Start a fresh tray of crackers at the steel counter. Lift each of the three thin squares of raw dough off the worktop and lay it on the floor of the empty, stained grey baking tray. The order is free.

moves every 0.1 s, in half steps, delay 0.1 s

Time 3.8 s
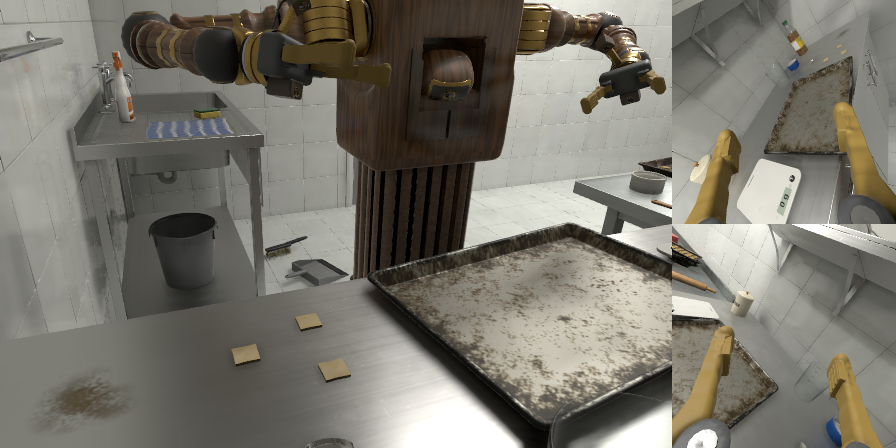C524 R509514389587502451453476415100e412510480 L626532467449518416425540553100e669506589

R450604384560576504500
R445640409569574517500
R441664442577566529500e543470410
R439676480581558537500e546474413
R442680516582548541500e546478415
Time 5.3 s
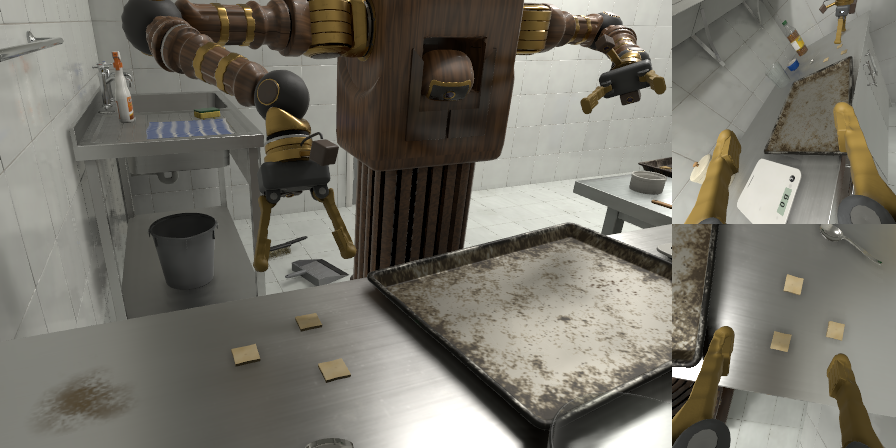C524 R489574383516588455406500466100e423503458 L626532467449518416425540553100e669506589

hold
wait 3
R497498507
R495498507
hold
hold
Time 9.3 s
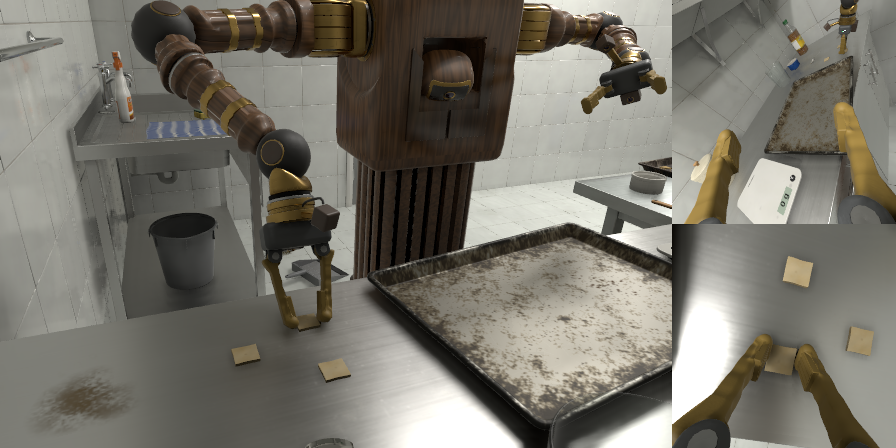C524 R490592377516588455406500466022e429506450 L626532467449518416425540553100e670506589

R499502504500500500497
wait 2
R499500504
R499494504
R499486504
R503472505
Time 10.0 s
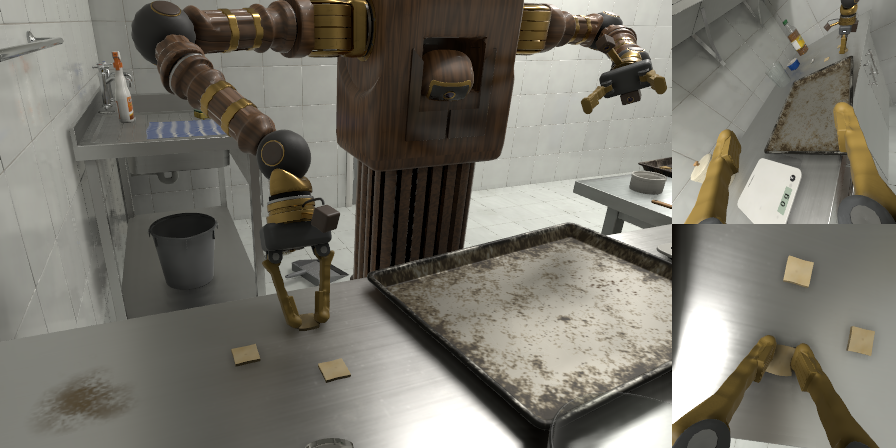C524 R490592377516588455406500466019e429506450 L626532467449518416425540553100e669506589

R510458508
R525444511
R538436515
R535448513
R522468510
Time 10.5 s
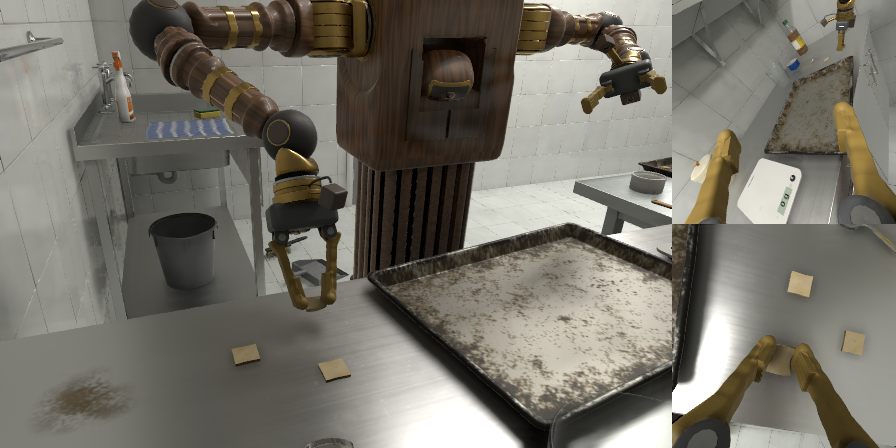C524 R493584378516588455406500466019e429504451 L626532467449518416425540553100e669506589

hold
hold
hold
hold
R520486510
R546476517500498500500
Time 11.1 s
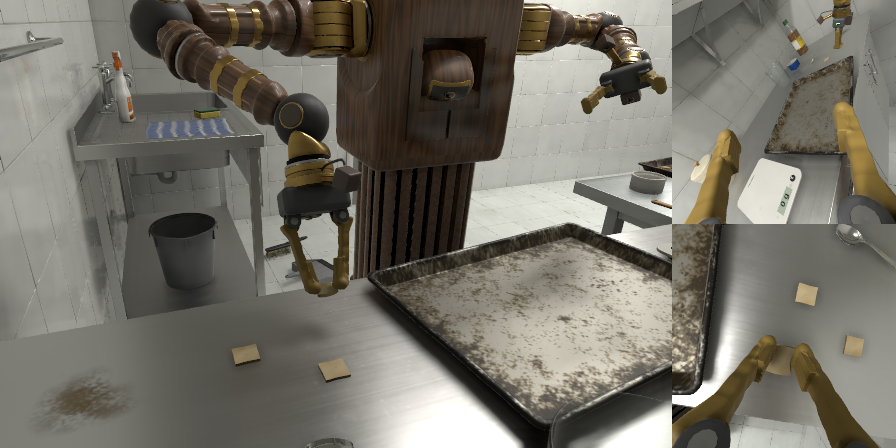C524 R496580379516588455406500466019e429503450 L626532467449518416425540553100e669506589

R578470525500496500500
R602474532500492500500
R620486537500490500500
R633496541500488500500e602498420
R637510544500486500500
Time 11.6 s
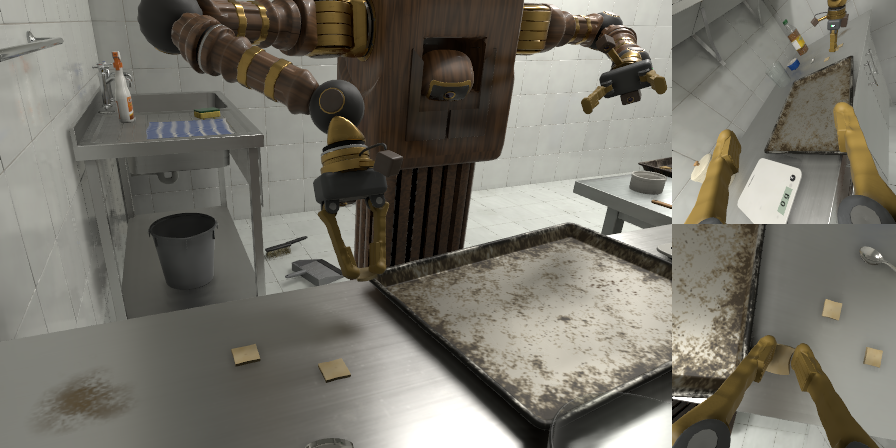C524 R510576383518588455407500463019e436501443 L626532467450518416425540553100e669506589

R637522544500486500500
R626534540500488500500
R611544537500490500500
R588550529
R566552525
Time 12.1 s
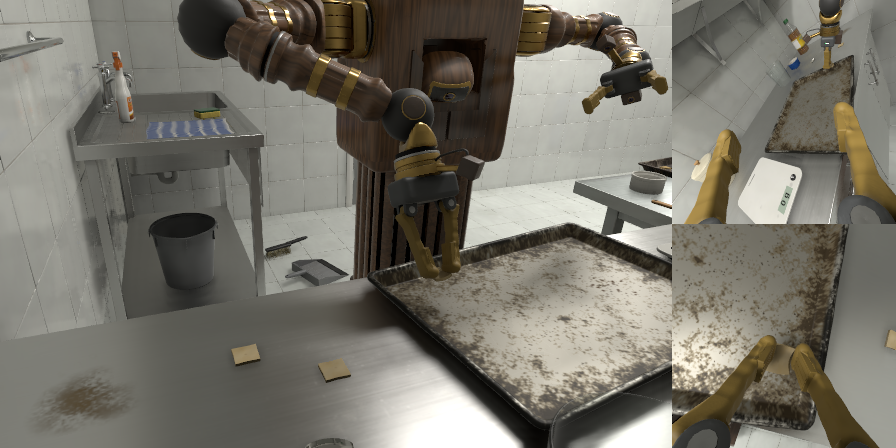C524 R536580389521588457410500456019e455502431 L626532466450518415425540553100e669506589

R542546518
R525538513
R512528508
R505518505500500500509
R499510504
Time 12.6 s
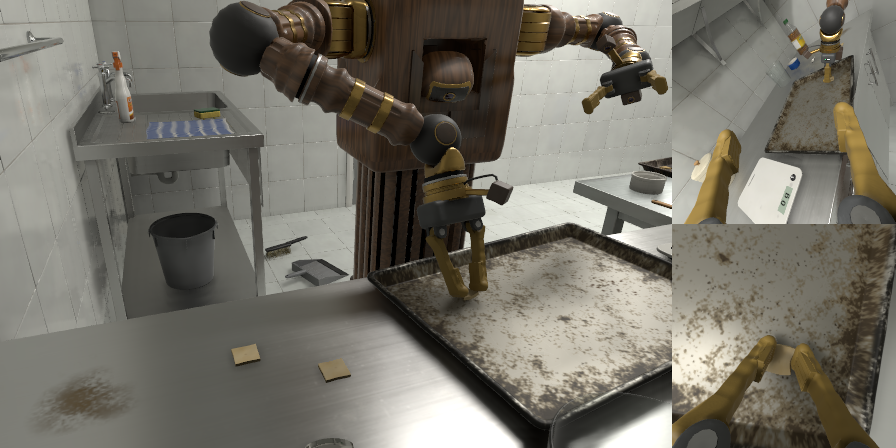C524 R546589392522588457411500455019e465507427 L626532467450518415425540553100e669506589

hold
hold
R497500505500500500512
hold
hold
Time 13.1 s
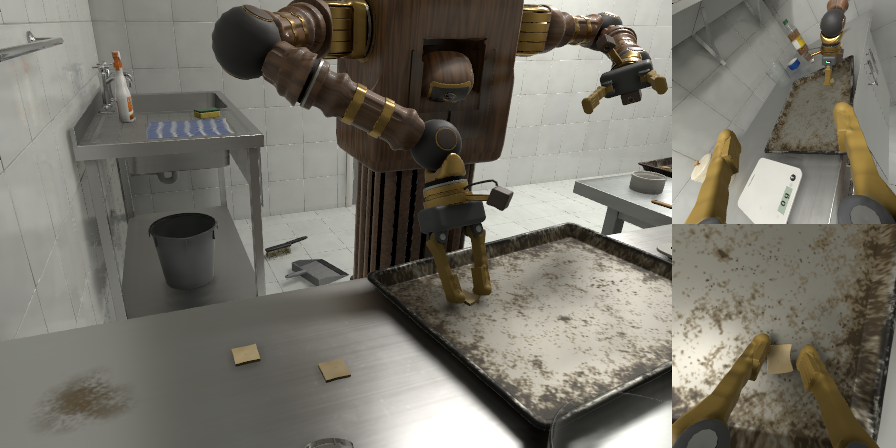C524 R546591392522588457411500455038e465508427 L626532467450518415425540553100e669506589

hold
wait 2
R487482498
R472464491500500500503
R447446480500502500503
R423440473
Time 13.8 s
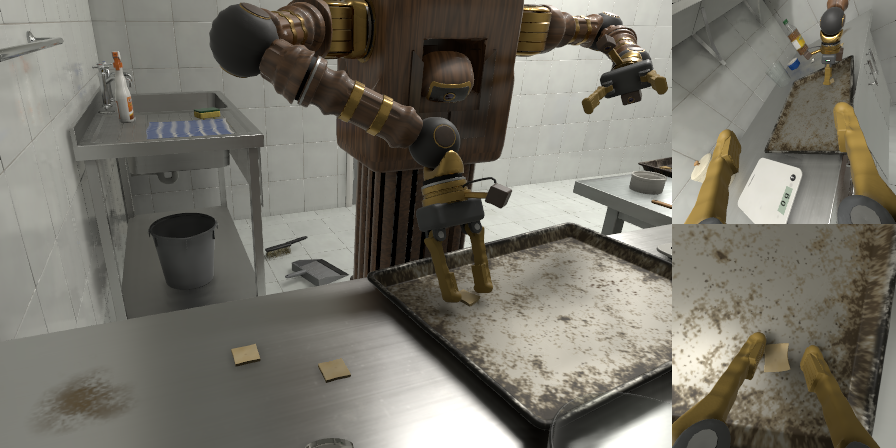C524 R545589392522588457411500455043e464506427 L626532466450518415425540553100e669506589

R400442461498504500500e434478528
R382448452498506500503e424484538
R369458447498508500500
R362470444498508500500
R360482444498508498500
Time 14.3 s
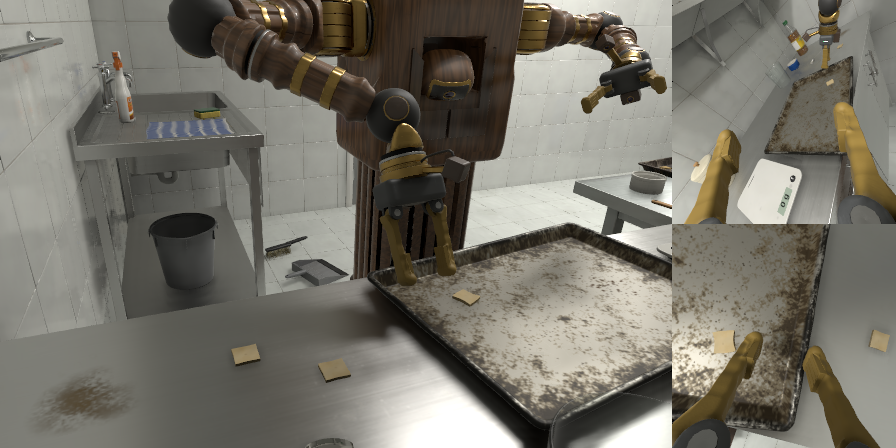C524 R526578384521587456410500457046e447501435 L626532467449518416425540553100e669506589

R358490443498508498500
R358500443498508498500
R358510443498508500500
R360520444496508501500
R365530446
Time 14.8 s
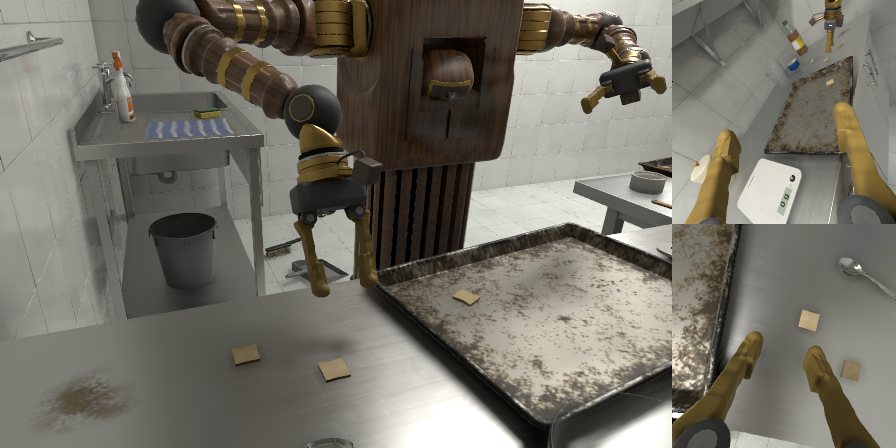C524 R499577372519587454408501462046e433501447 L626532467449518416425540553100e669506589

R378538453498504500500
R396544462
R421548473
R445544482
R470530492
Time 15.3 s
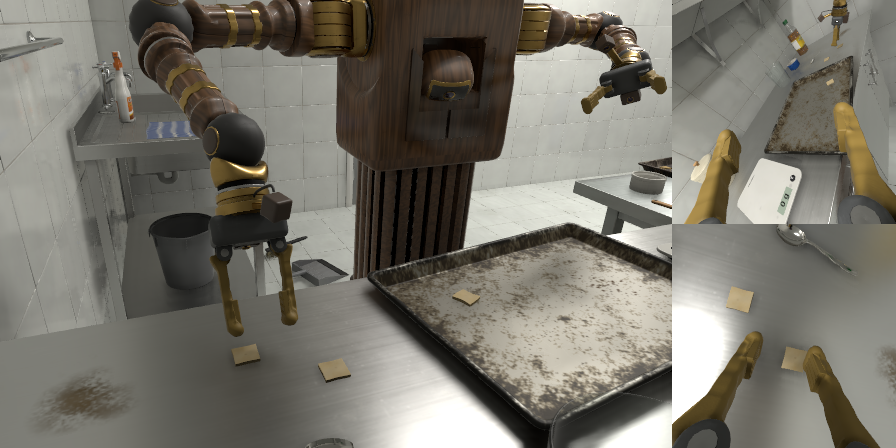C524 R477584362518586453407501464046e429504450 L626532467449518416425540553100e669506589

R485516499
hold
hold
hold
hold
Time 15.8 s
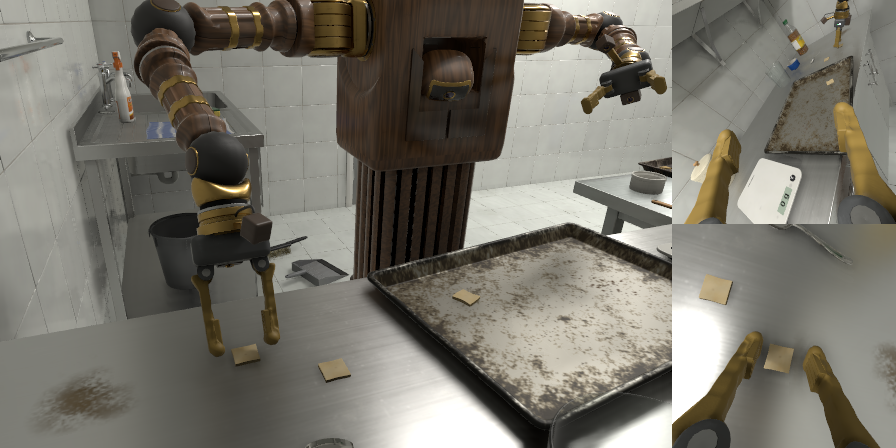C524 R473589360518586452406500465046e430505450 L626532467449518416425540553100e669506589

hold
hold
hold
R501498506
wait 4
R497502507
R495506507
R495510507e527514472
R497512505498502500500e527514474
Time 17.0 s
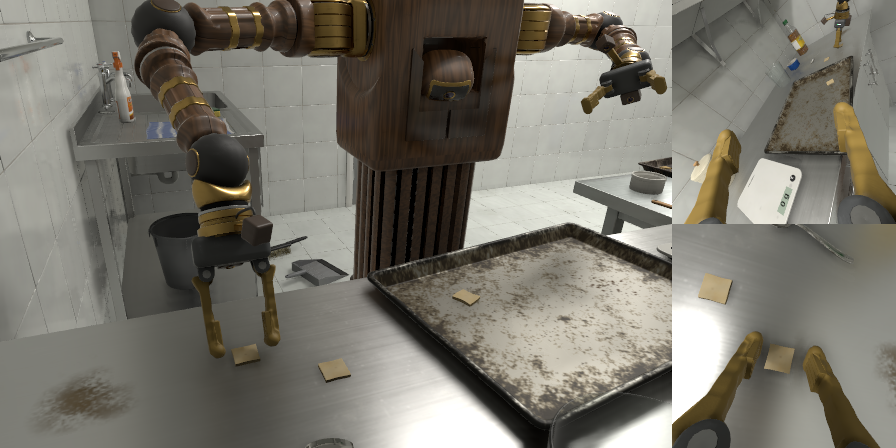C524 R473589360518586453406500465046e430505449 L626532467449518416425540553100e669506589

R499512504
R499512506
R499512506500500500500
R499512506
R499498506500500500503 L498498502
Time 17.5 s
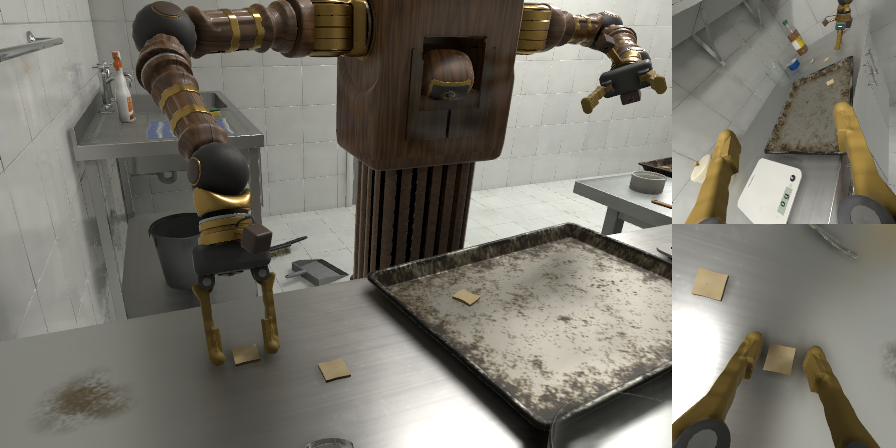C524 R473592360518586452406500465046e430507449 L626532467449518416425540553100e669506589

R499498506500500502503
hold
hold
hold
R501498506500500500500
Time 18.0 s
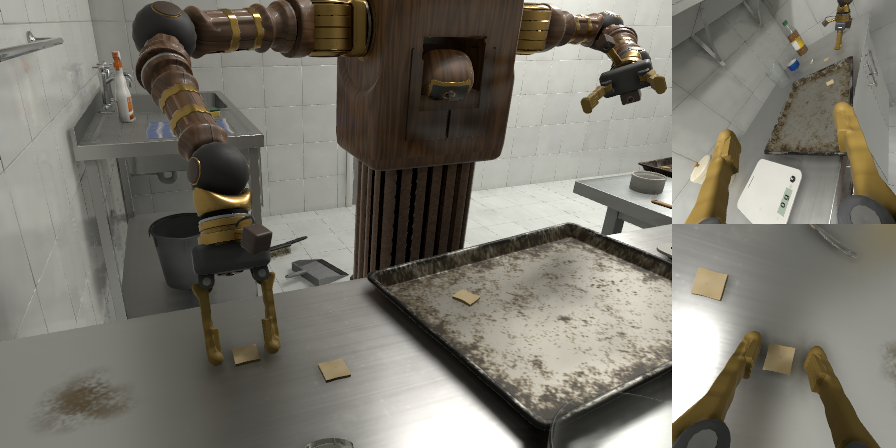C524 R473592360518586452406500465049e430507449 L626532466449518416425540553100e670506589

R499498506500500500488
R499500506
R499502506500500500481
hold
hold
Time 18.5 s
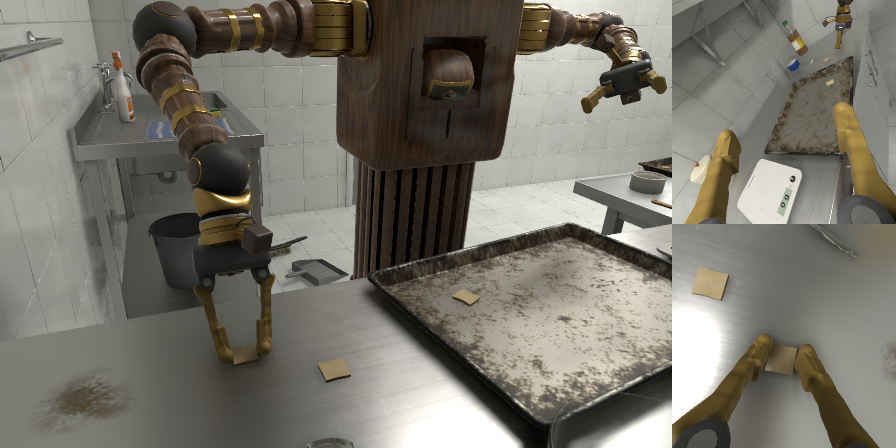C524 R473592360518586452406500465020e430507449 L626532466449518416425540553100e670506589

R499500504500500500497
hold
hold
hold
R499496504
R499488504
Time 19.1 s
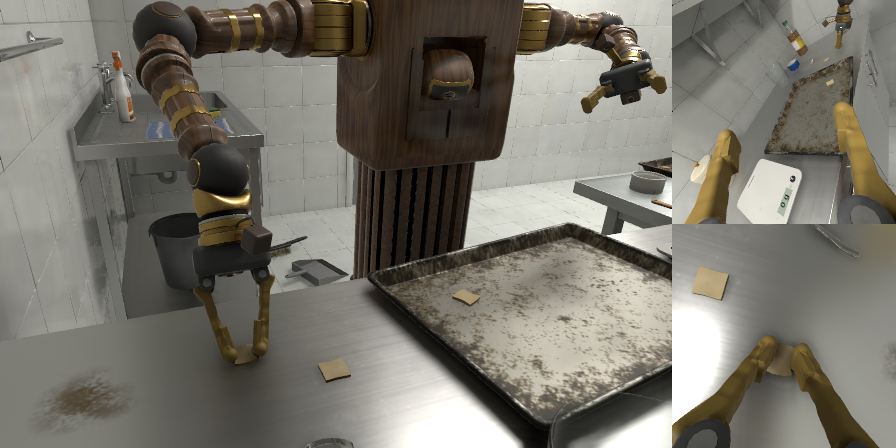C524 R473592360518586452406500465017e430507449 L626532466449518416425540553100e670506589

R503476505
R508460509
R523444512
R537434513
R537444511
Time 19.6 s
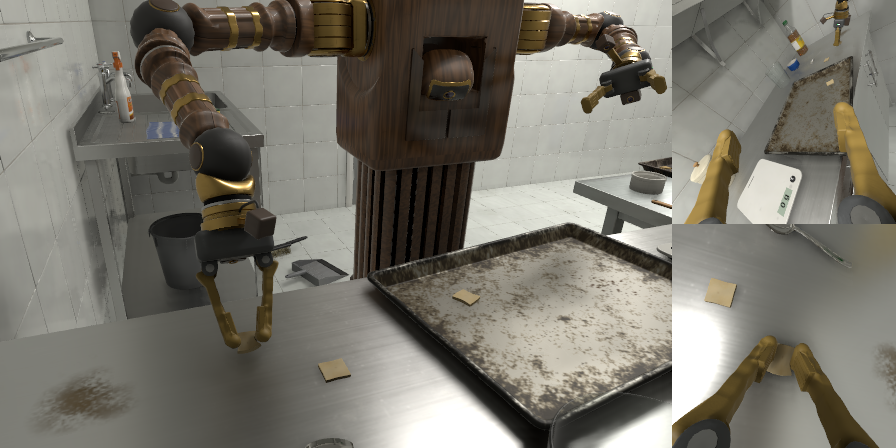C524 R475586361518586452406500465017e429505450 L626532466449518416425540553100e670506589

R526464509
hold
hold
hold
hold
R522488510
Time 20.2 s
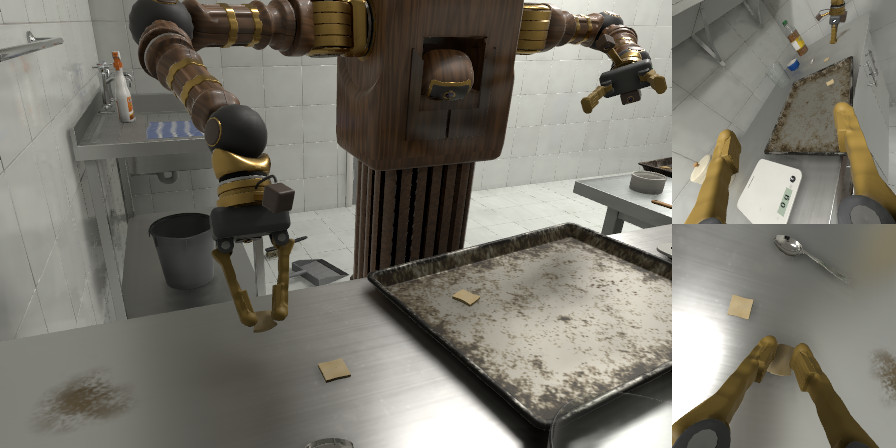C524 R479580361518586452406500465017e429503450 L626532466449518416425540553100e670506589

R550478514
R582474522500498502500
R604474528500496502500
R623482532500494502500
R633488534502494500500
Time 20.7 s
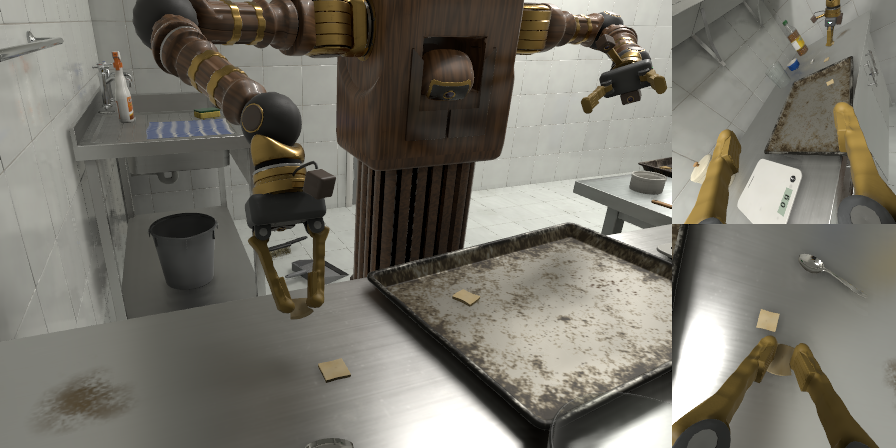C524 R491577364518586452407499464017e432502448 L626532466449518416425540553100e670506589

R642494535502492500500e595500424
R646500534502492500500e605504424
R646508536500490500500
R646514536500490500500
R644520536500492498500
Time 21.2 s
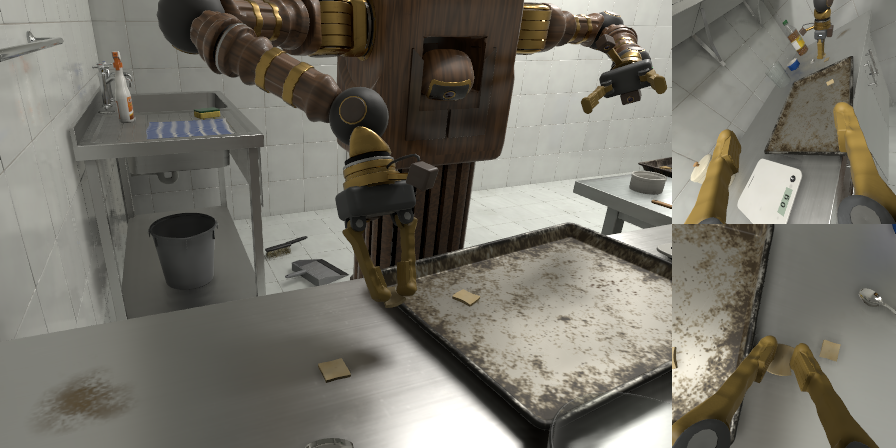C524 R519577369520586454409499459017e445500437 L626532466449518416425540553100e670506589

R640524535500492500500
R627532534
R615538532500496500500
R593542526
R572544522
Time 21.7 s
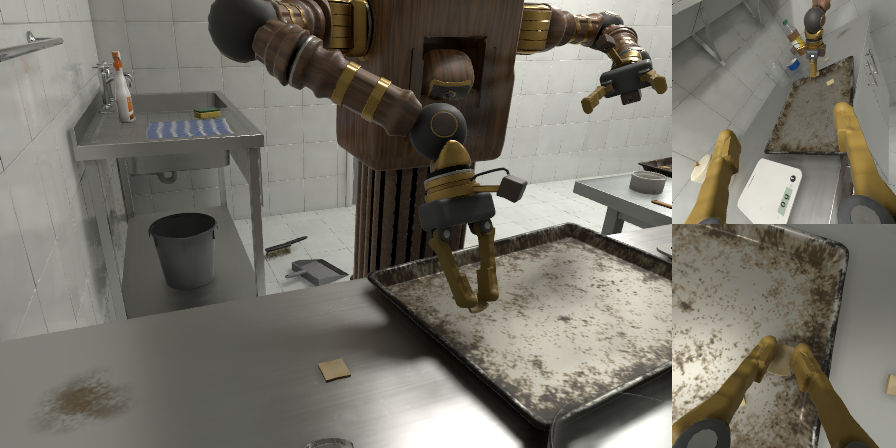C524 R545582375522586455411499455017e465502427 L626532466449518416425540553100e670506589

R550540516
R531536512
R516526509
R506518507500500500509
hold
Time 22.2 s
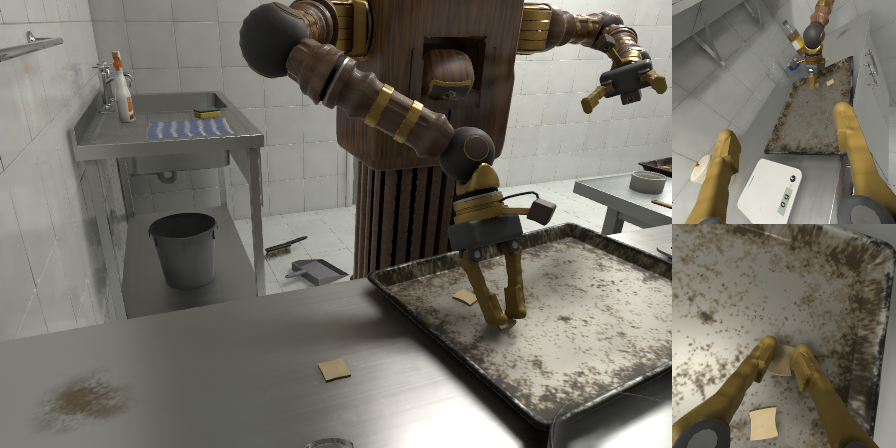C524 R554590377522586455411500455017e475507424 L626532466449518416425540553100e670506589

hold
hold
R497500505500500500514
hold
hold
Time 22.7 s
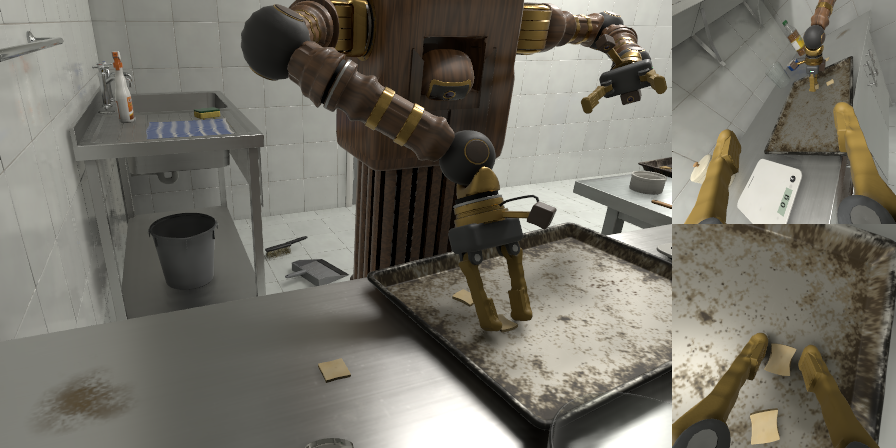C524 R554591377522586455411500455040e476507424 L626532466449518416425540553100e670506589

hold
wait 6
R486484501
R474468495500500500503
R453452487
R434448479500502500504
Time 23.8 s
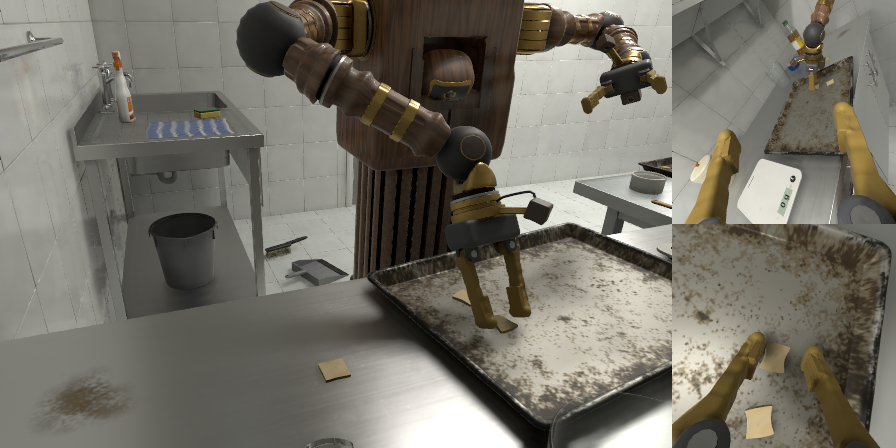C524 R552588376522586455410500455043e474506424 L626532466449518416425540553100e670506589

R412450469500506500500
R396456462500508500500e442490518
R383468456498508500500
R374480454498510500500
R372492452498510500500
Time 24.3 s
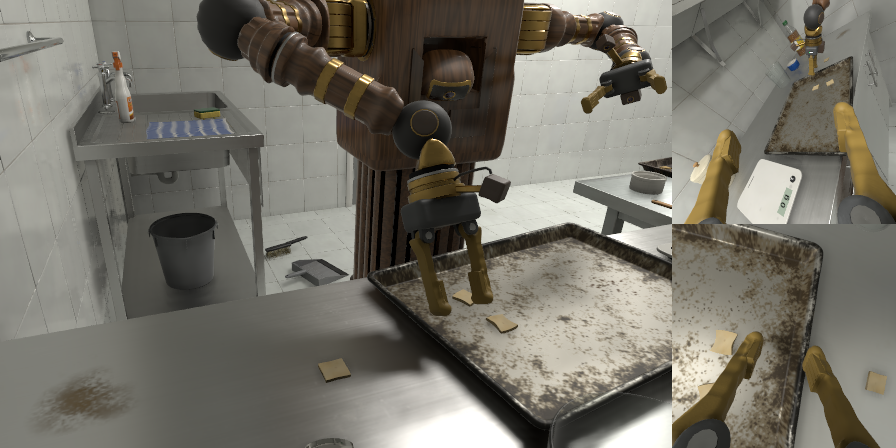C524 R534580369521586453409500459045e461501428 L626532466449518416425540553100e670506589

R372500452498510500503
R374512454500508500500
R379520457500508500500
R393530464
R411536471
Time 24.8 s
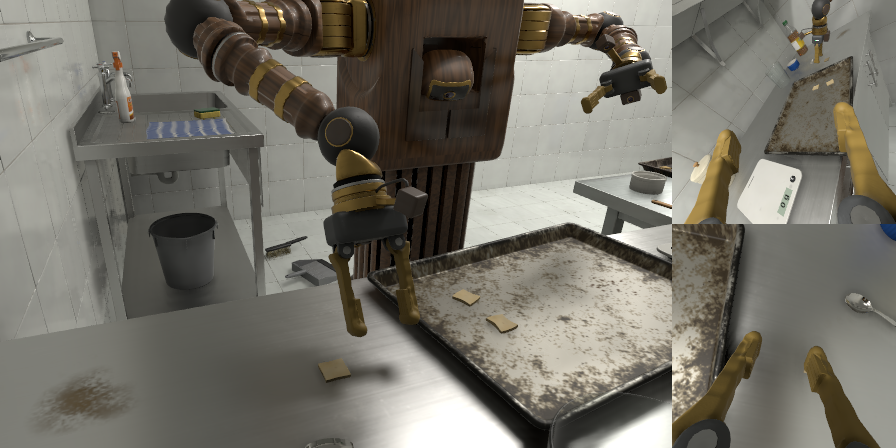C524 R510581359519586452407500464048e448502435 L626532466449518416425540553100e670506589

R433538481
R454536487
R473528495
hold
hold
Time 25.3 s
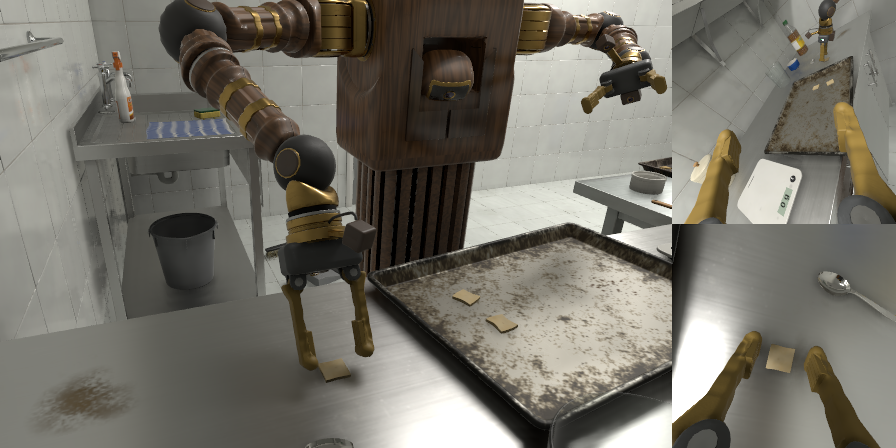C524 R499588354518586452406500465048e445505437 L626532466449518416425540553100e670506589

R497500507
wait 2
R497500507
R497504507
R495508507498502500500
R497512507
R497514507
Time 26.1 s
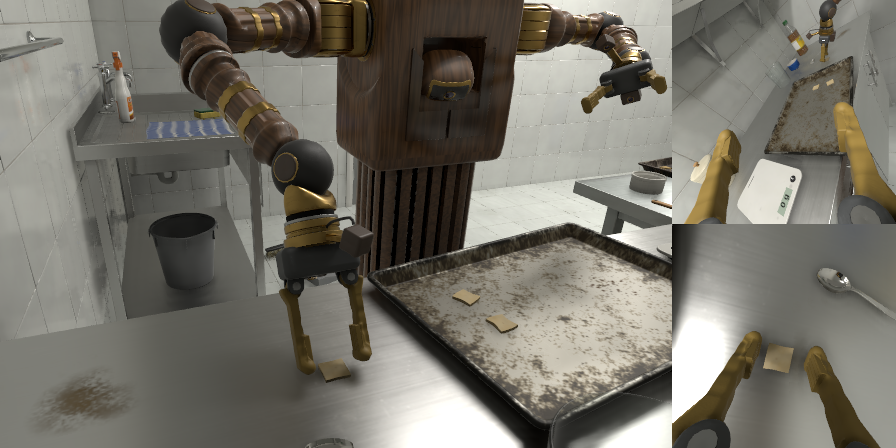C524 R499589354518586451406500465048e445506436 L626532466449518416425540553100e670506589

R499514506
R499512506
R499512506
R500512508
R499498506 L498498502
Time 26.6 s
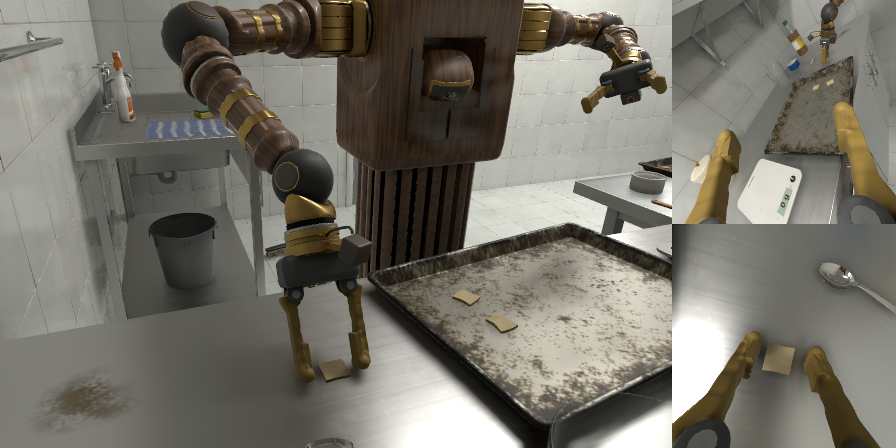C524 R499592354518585451406500466048e445507436 L626532466449518416425540553100e670506589

hold
hold
hold
hold
hold
R500500508500500500488
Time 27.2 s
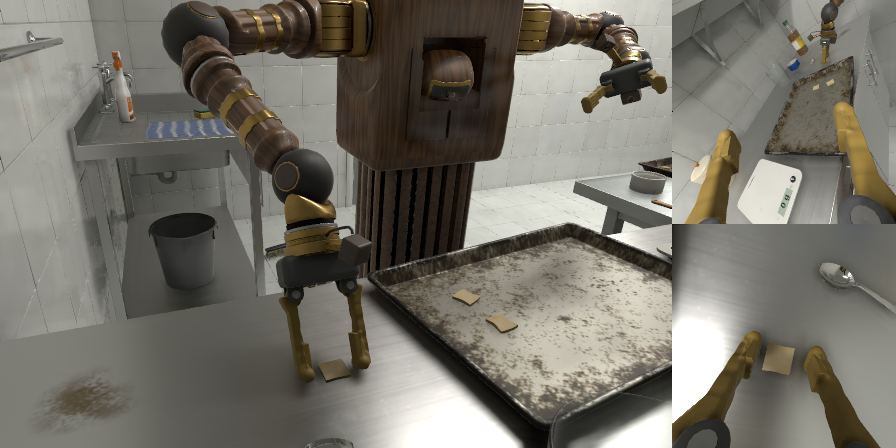C524 R499592354518585451406500466048e445507436 L626531466449518416425540553100e670506589

R498502509500500500471
R498504509
hold
R497502507500500502497
hold
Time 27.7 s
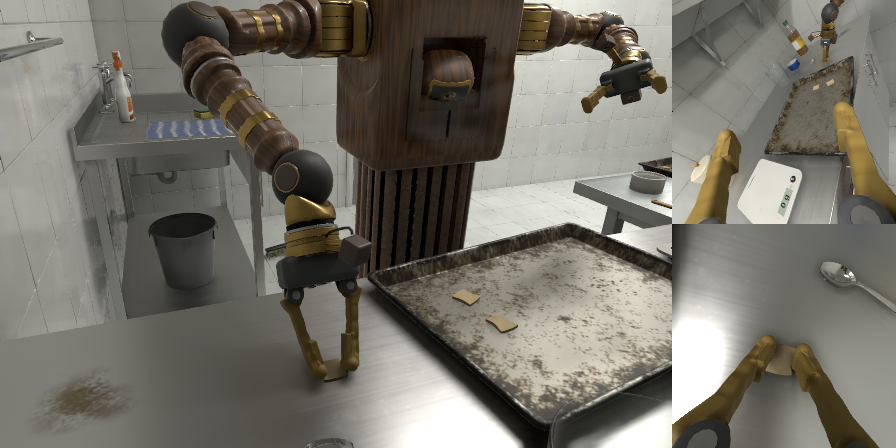C524 R499592354518585451406500466018e445507436 L626531466449518416425540553100e670506589

hold
R497500507
R497494507
R499486506
R503472505
R511458506
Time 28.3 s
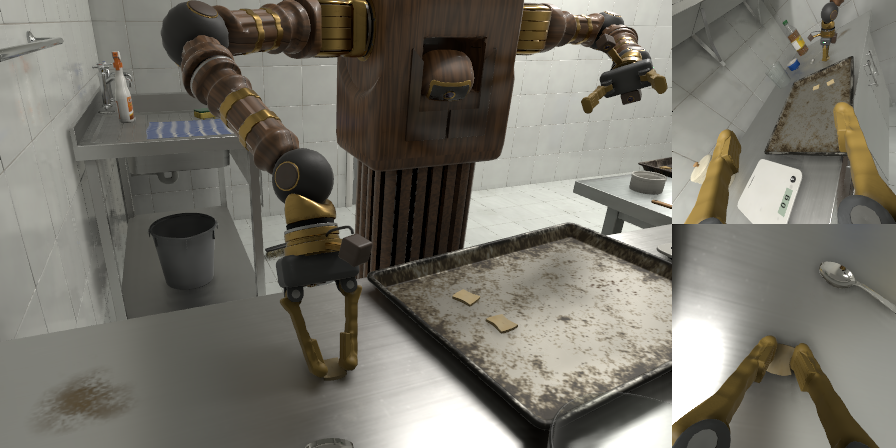C524 R499591354518585451406500466017e445506436 L626531466449518416425540553100e670506589

R526442507
R539436511
R535448509
R522468510500500500500
hold
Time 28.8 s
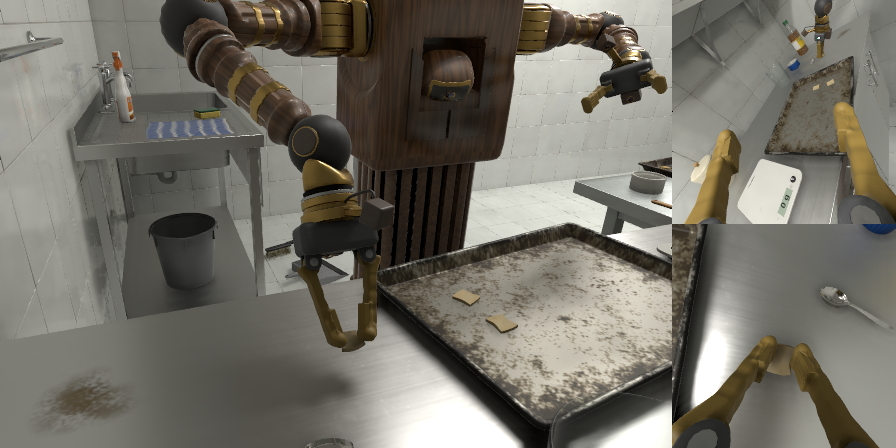C524 R504581354518585451406500465017e445502436 L626531466449518416425540553100e670506589

hold
hold
hold
R520488508
R543478510500498500500
R574472514
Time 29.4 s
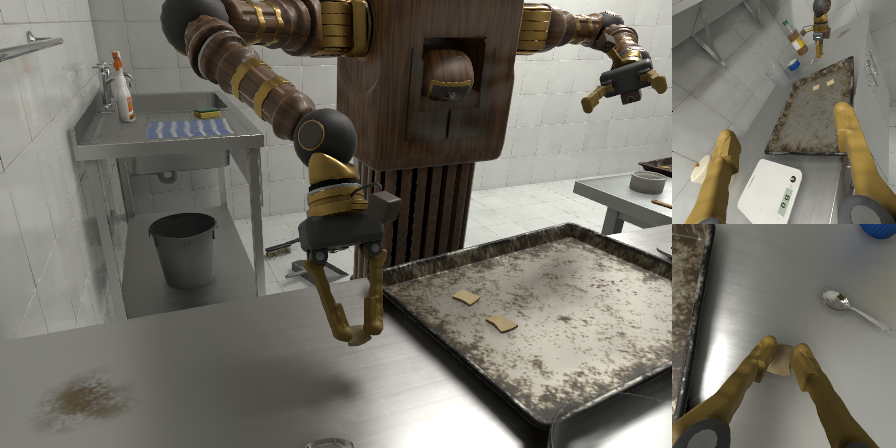C524 R506580355518585451406500465017e446501436 L626531466449518416425540553100e670506589

R595474516500496500500
R614482520498492500500
R624490520498490500500
R631500523498490500500
R635508524500490498500e620526457
